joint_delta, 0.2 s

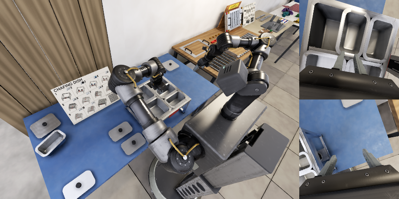R joints 145 66 -132 130 -78 5 -22, 436 -441 301, 30 -5 -95, -17 -99 0, 80. L joints 109 4 -105 99 -55 14 -80, 479 -65 245, 0 -32 -95, -100 0 0, 28. Torso joints 744. Base. Camera 42 466 987, 44 -44 -78, -64 -76 7

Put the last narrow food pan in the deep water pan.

R500503499499499499497500 L503539486537508496492500 B500500500
